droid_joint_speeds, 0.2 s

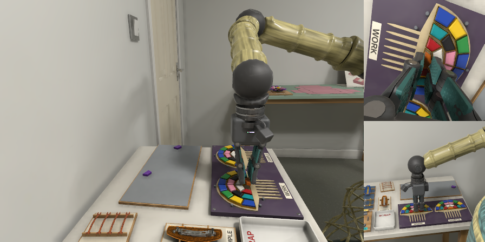R joints 110 3 70 98 108 69 -3, 615 238 49, 0 0 -100, 100 2 0, 13. Torso joints 522. Camera 689 743 338, 16 -94 -29, -99 -15 -4

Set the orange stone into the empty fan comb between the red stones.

[-0.02, -0.01, -0.02, 0.00, -0.02, -0.02, 0.01, 0.91, 0.000]
